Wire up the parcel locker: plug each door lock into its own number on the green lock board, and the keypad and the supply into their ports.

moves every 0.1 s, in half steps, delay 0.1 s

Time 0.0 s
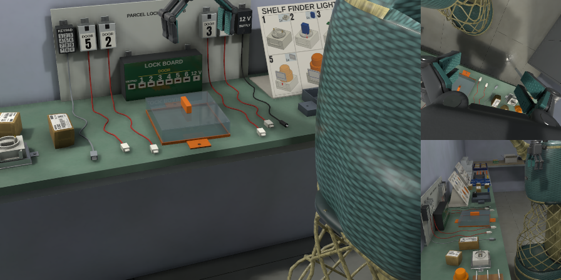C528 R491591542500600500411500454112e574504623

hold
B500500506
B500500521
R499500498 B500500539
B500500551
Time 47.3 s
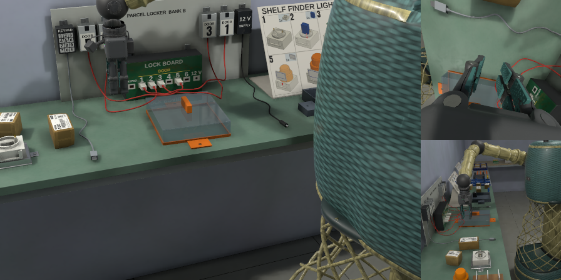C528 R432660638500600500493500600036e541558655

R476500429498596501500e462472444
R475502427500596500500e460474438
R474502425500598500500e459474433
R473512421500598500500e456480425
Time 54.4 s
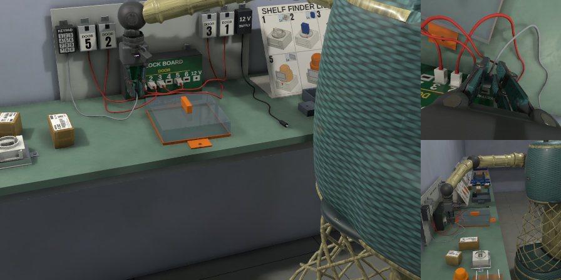C528 R441678678500600500406500465017e558592677

R494500516
R492498520
R491500526
R493500527
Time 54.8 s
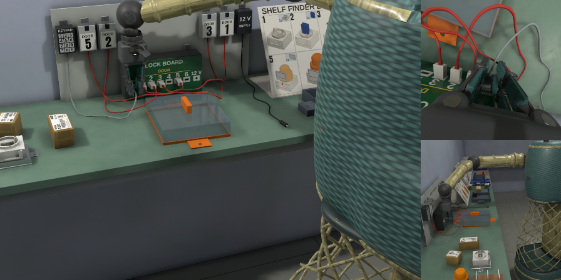C528 R440678680501600499406500465017e556593676

R489500533
R491500529
hold
R497500512
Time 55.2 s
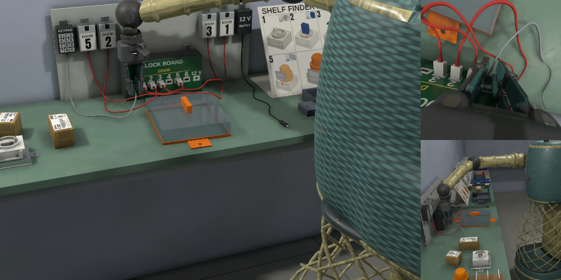C528 R439678681501600498406500465017e556594675

R501500504
R501500502
hold
R501498504
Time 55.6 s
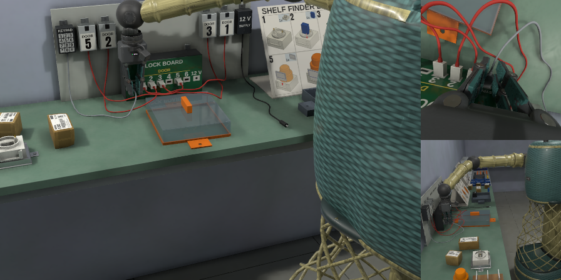C528 R439679681500600499406500465017e557593676

hold
R501498504502500499510
R501498504502500499503
R500496503
R502482499
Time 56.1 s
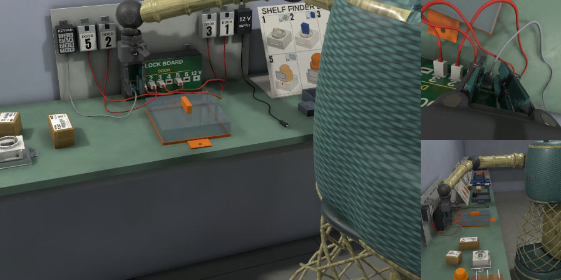C528 R439679682500600500406500465022e556593676

R504462495
R519434489500504500500
R539416482500510500516
R573428475500536500500
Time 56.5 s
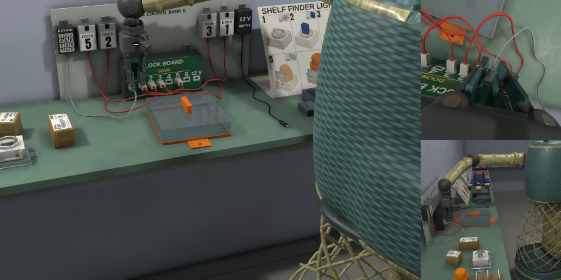C528 R442668680500600500406500467020e559588677

R603458468500564500500
R608484472497580500500e589422532
R600494475497586500500
R595498474499588498500
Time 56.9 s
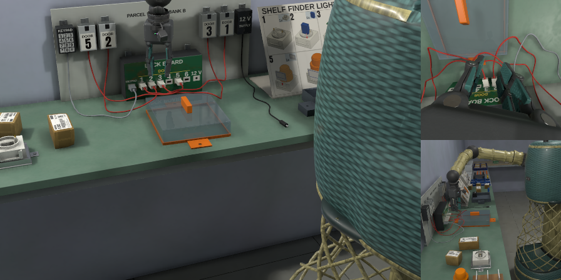C528 R463660674499600501401499515036e577573685

R593502472496588498500
R596502476496588498500
R596502476499590498500
R597500474499592498500
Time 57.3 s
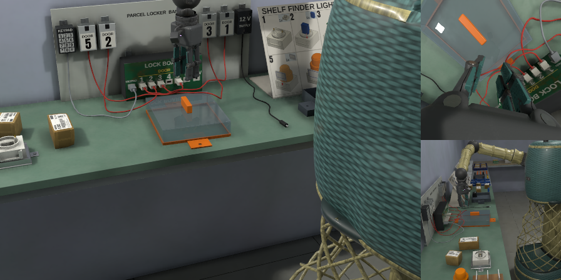C528 R486660668499600501438499578036e597560689

R599500473497592500500
R599500473497592500500
R597502474499592498500
R597502474499592498500
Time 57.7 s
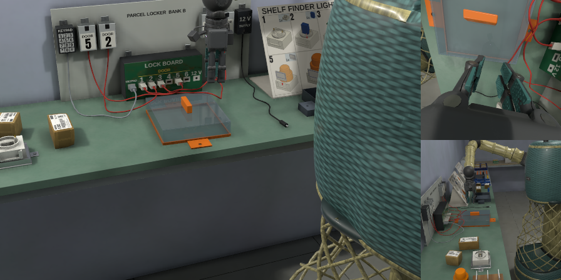C528 R504660663499600500494500600036e609554690

R599500473499592498500
R602500474497594500500e578476496
R603506473497594500500e581484496
R608518472499586498500e581490496
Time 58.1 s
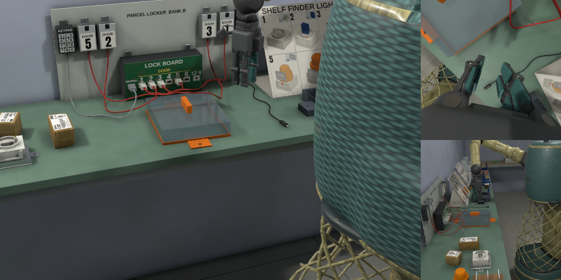C528 R526660657499600500560500580036e626547689

R605532471499574498500e575500498
R584546477499546498500e552516504
R558554485499520498500
R533546491
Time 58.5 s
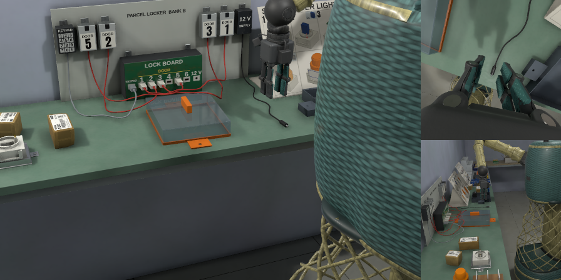C528 R546668652499600500589501546036e642547689

R514528495
R505512497
hold
hold
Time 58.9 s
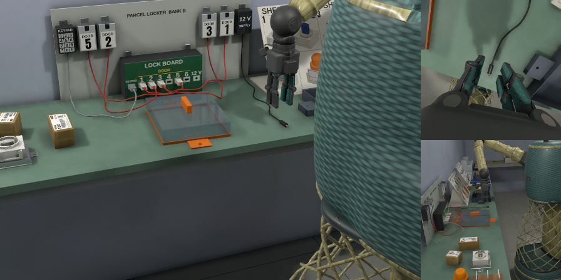C528 R549673651500600500589500545036e643551690

R500502500500500500484
R502514499
R504528499500498500500
R504544502500496500500
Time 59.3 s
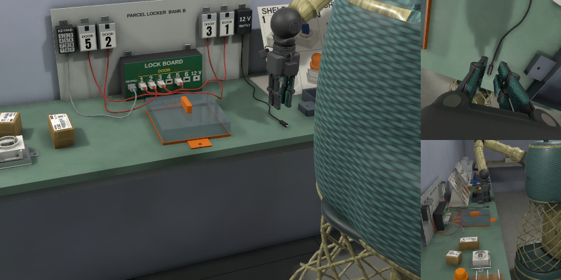C528 R550676651500600500589500545020e643551691

R504554502
R503550500500498500500
R500540500
R499526498
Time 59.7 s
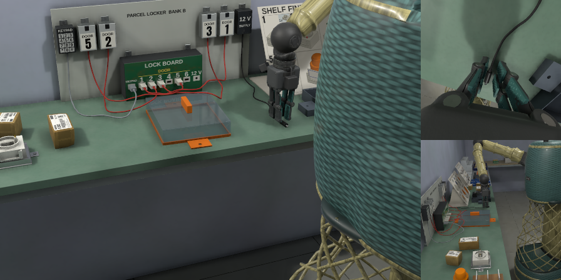C528 R551687651500600500588500547020e638558693

R500514497
R500506500
hold
hold
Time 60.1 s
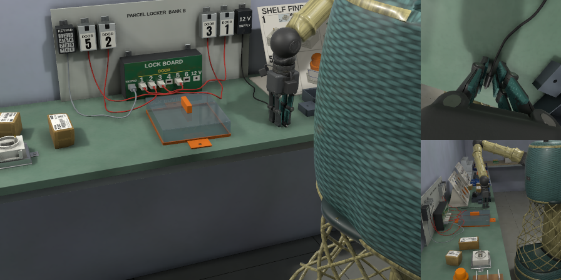C528 R551689651500600500588500547020e637559693

R500502500500500500480
hold
hold
hold
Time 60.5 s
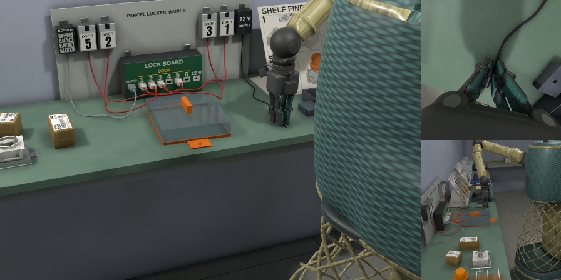C528 R551689651500600500588500547011e637559693

R498494501
R498478501
R494448502500498500500
R489416505500496500500e530460483
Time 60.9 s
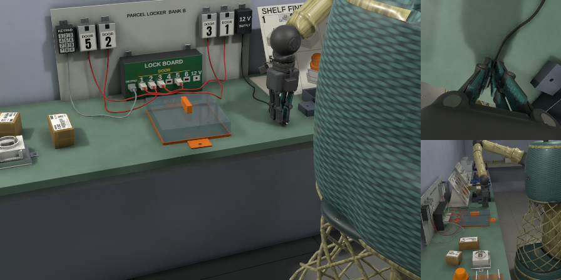C528 R550684651500600500588500547011e639556692

R479406512502476499500e530458483
R471416521502444499500
R461432528499422498500
R453452531499414498500
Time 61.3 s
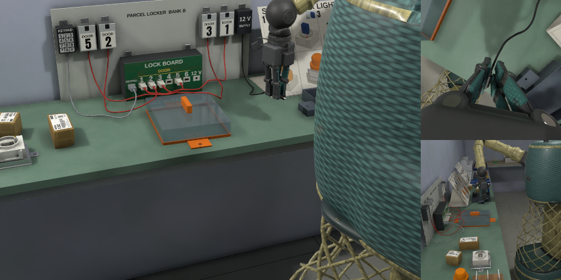C528 R545667655500600500571500570011e643549690

R450466533500412500500
R446480534501410502500
R442488536501410502500
R442496539502410499500e464524511
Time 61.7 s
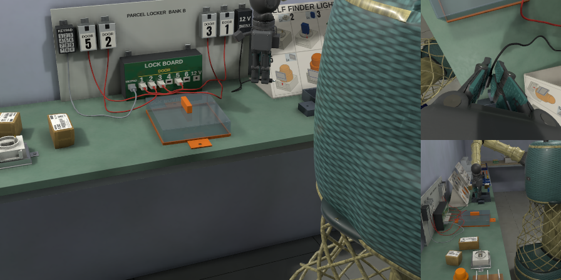C528 R532660664500600499503501600011e637549690

R442498539503408500500e464528511
R442500539501406502500
R444498538500408500500
R442500536500410500500
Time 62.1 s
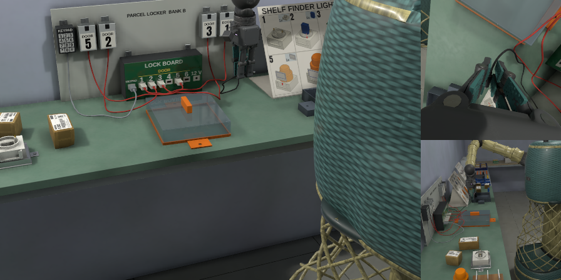C528 R521660672500600500445500583011e631553692

R444500538501410502500
R444500538501410502500
R444502538501410502500
R444504538501410502500
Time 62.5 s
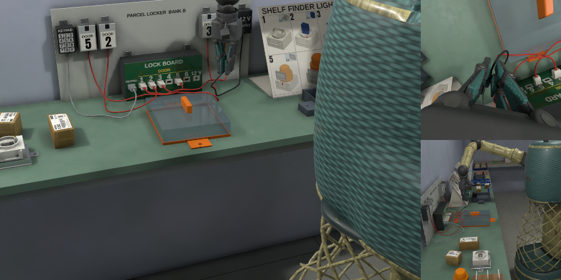C528 R507660681501600499402501522011e619560693

R440518543501416502500
R439540552501424502500
R447556550501446502500
R465566540503476500500
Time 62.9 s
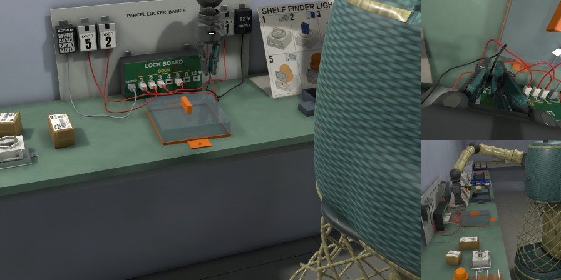C528 R495668692500600499405500468011e608569694

R481556526503494500500
R493538515
R499520506
R501508502
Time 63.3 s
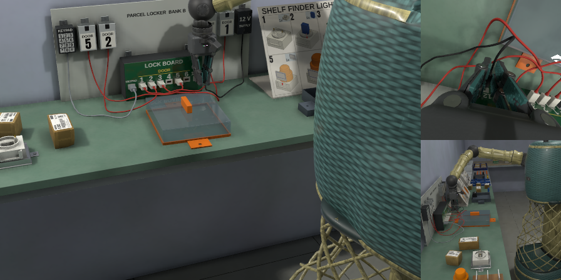C528 R492677696500600500406500465011e604575694

hold
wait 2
R498502501
R496506505
R495506511
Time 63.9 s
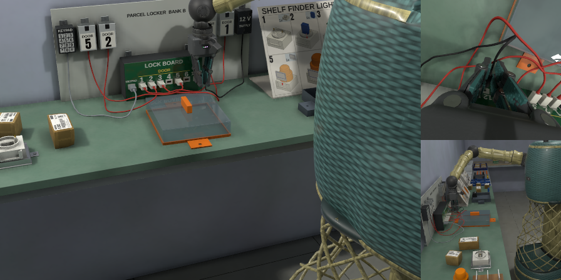C528 R492678696500600500406500465011e604575694

R495502513
R495500513
R493498515
R494498516
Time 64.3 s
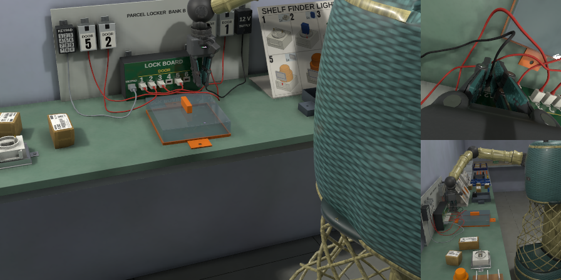C528 R491678699500600500406500465011e603576694

R494498519501500502500
R492500523
R492500520
R491500521
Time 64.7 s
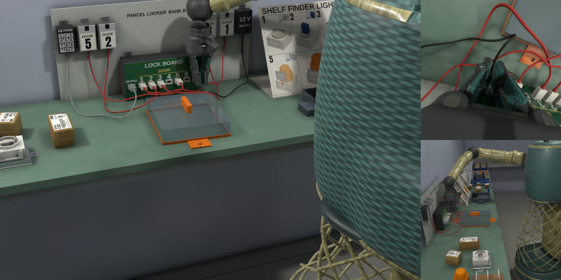C528 R491678700501600498406500465011e602577694

R492500520
R497498510
R500498503
R500498500
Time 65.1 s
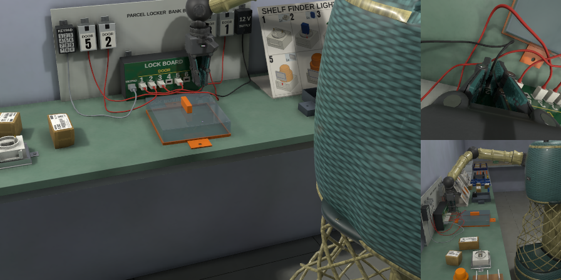C528 R490679700501600498406500465011e602577694

hold
hold
R500496500503500500510
R500496500503500500504
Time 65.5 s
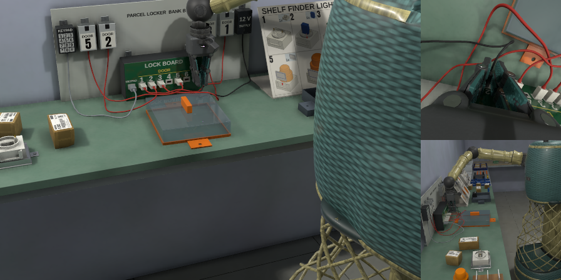C528 R490679700500600499406500465011e602577694

R500488500
R500472497
R498444487
R492412471
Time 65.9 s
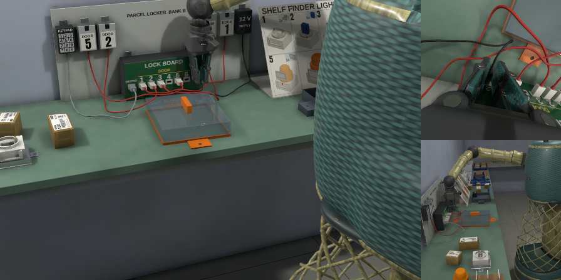C528 R490676700500600500406500465015e603575694

R476406443500500500540
R458432407499500498540
R449462394499500498540
R450478403500500500540
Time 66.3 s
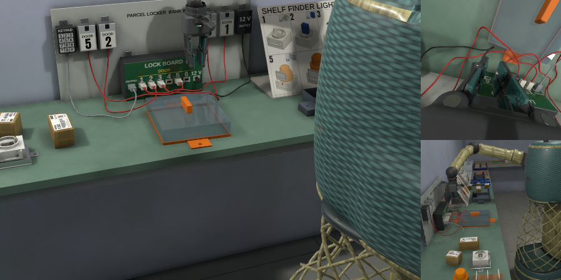C528 R485658688500600500406500465032e600565691

R462486426500500500540
R476492453500500500540
R488496477498500501525
hold
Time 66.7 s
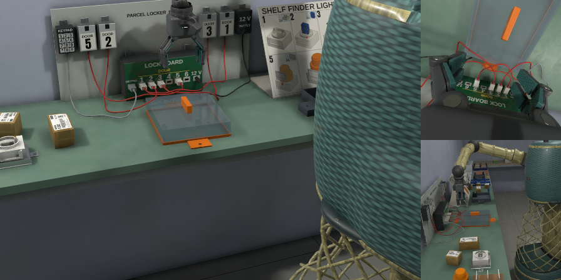C528 R477655671500600501406500465112e590561687

hold
R500500500
R499500498
hold
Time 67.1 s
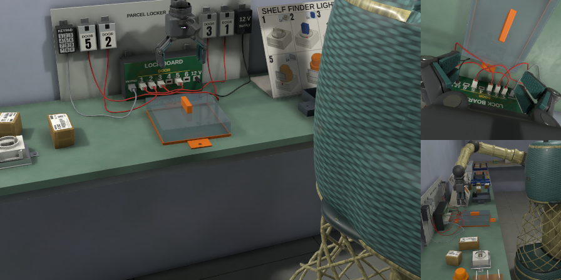C528 R476655671500600500406500465112e590561687

hold
hold
hold
hold
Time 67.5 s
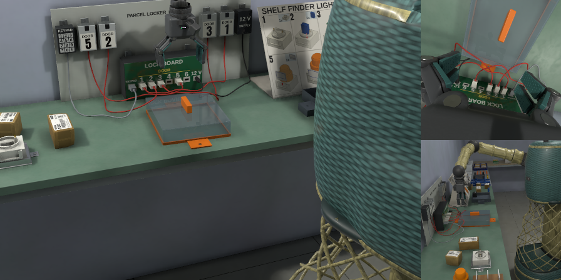C528 R476655671500600500406499465112e590561687

hold
hold
hold
hold
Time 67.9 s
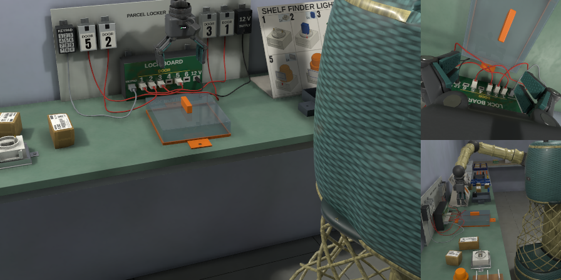C528 R476655671500600500406499465112e590561687

done
